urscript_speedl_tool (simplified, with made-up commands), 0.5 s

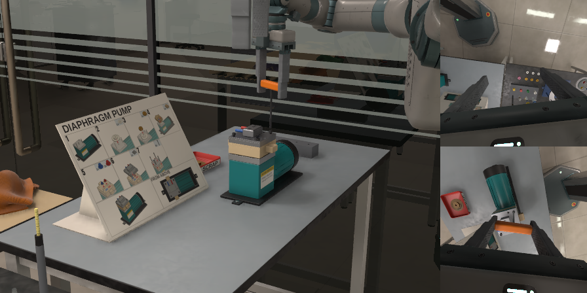R 139 347 1628, 0 100 0, 56 0 -83, 79. L 46 108 904, 0 100 0, -25 0 -97, 128. Base. Camera 640, 0 30 96, 100 0 0

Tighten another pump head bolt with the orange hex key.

right: speedl(in_tool([-0.001, 0.002, 0.004, 0.00, 0.00, -0.01]), a=5)
right: rq_move(117)
left: speedl(in_tool([0.000, 0.000, 0.000, 0.00, 0.00, 0.00]), a=5)
left: rq_move(0)
set_base([0.000, 0.000, 0.000])
